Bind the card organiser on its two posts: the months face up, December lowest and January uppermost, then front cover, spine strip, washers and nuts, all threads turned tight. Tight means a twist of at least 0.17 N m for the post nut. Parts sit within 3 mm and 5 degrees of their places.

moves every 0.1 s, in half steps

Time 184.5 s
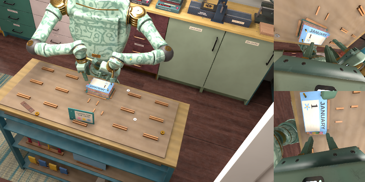C546 R443761526524597498488501401040e365728548 L468750515463589527407462499036e555707528

R437456435494498435500e418554593 L459510415502438478500
R430452431491500431500 L453510402501426472500
R428450429491500428500 L450510391502418471500
R432452432490500433500 L449510386502414471500
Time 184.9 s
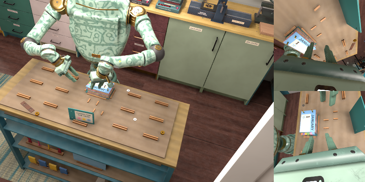C546 R429749511568573494490501400040e350738567 L458752494472595511416481450036e539701520

R440456441492500441500 L451510389500414469500
R457464456494500454500 L455510399502420471500
R470476472496500469500 L460508409501430475500
R485488486498500485500 L467506425499442478500
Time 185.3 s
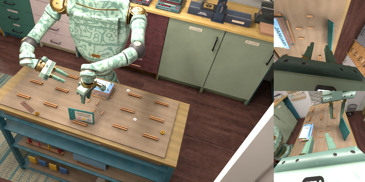C546 R419742501588547492491500400040e349740571 L449754474488599502451496413036e511695515

R496498495499500494500 L474506444499454483500
L483504463497470489500
L491504480497484493500
L496502491
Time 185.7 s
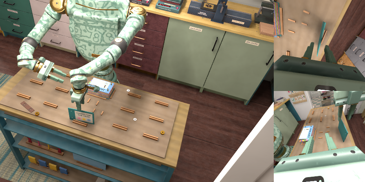C546 R418741500590542491491499400040e350741571 L444755462499600500480500402036e489695520

L498502496498498499500
hold
hold
hold
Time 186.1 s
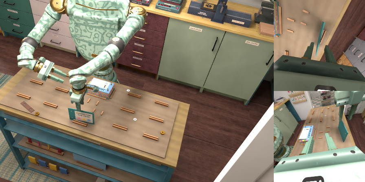C546 R418741500590543491491500400040e350741571 L443755462500600500481500402036e487695520

L499514502
L499526502
L497540501
L496544500e439524530
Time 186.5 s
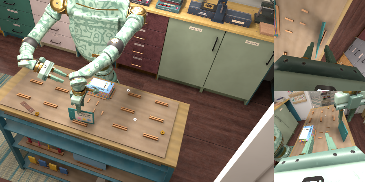C546 R418741500590543491491500400040e350741571 L443760462500600500481500402036e484698522

L496538502500498500500
L500526504500498500464
L503512499
hold
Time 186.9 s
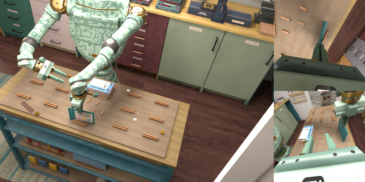C546 R418741500590543491491500400040e350741571 L443765462499600500482500402003e479701525

L502504501
hold
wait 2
L502504501501500498500
L502502501
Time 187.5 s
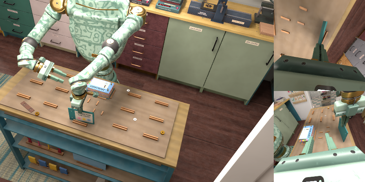C546 R418741500590543491491500400040e350741571 L443765462499600500481500402003e479701525

L502494501e505494496
L500484500e509488496
L498472499500502500500e515482491
L499466502500504500500
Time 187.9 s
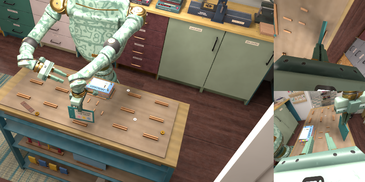C546 R418740500590543491491499400040e350741571 L443761462500600500480500402003e481699523

L502476504500510500500
L500488507499518502500
L501494513499530502500
L503494518500542500500
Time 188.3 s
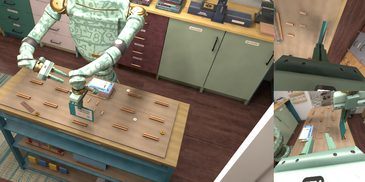C546 R418741500590543491491500400040e350741571 L443758464500600499463499407003e490697519

L502492523500554500500
L502492527500564500500
L504492531500572500500
L505490534500578500500
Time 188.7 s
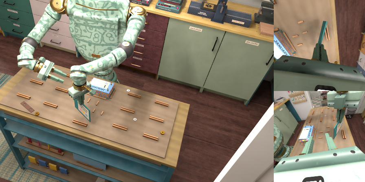C546 R418741500590543491491500400040e350741571 L444755470500600499422499437003e499698517

L504488535500586500500
L503488537501590498500
L504488538501596498500
L505490541500598500500
